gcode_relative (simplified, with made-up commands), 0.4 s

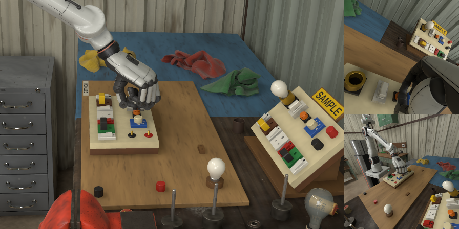R 586 -120 68, 0 0 -100, 87 -49 0, 0, tips 25 57 152, 27 76 154, 9 61 101, -14 57 90, -30 56 81. Base. Camera 56 -1556 755, 37 83 -41, 92 -38 6

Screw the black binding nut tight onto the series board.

G91 G1 X-8.8 Y-14.7 Z44.6 A0.0 B0.0 C3.5 S17.4
M100 (thumb) -1.3 -20.7 3.8
M100 (index) -3.3 20.2 3.9
M100 (middle) -0.3 0.6 4.2
M100 (ring) 0.1 -0.1 3.1
M100 (little) -0.4 -0.5 3.9
